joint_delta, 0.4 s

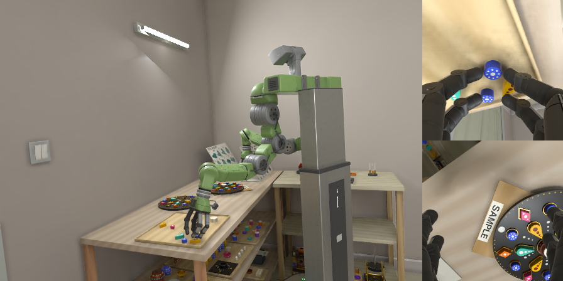R joints -19 -9 74 47 122 145 51, 495 -55 118, 0 0 -100, 0 100 0, 126, tips 18 -74 147, 18 74 147, -18 74 147, -18 -74 147. L joints 94 -21 69 51 29 -92 -67, 55 687 33, 0 38 -93, -100 0 0, 23, tips 18 20 146, 18 -20 147, -18 -21 146, -18 20 146. Torso joints 692. Base. Camera -940 1307 497, 80 -60 -7, -60 -80 -7

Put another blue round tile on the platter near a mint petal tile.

L501500496500499507497480t500493498i500511497m500510498r500490498 B500500500
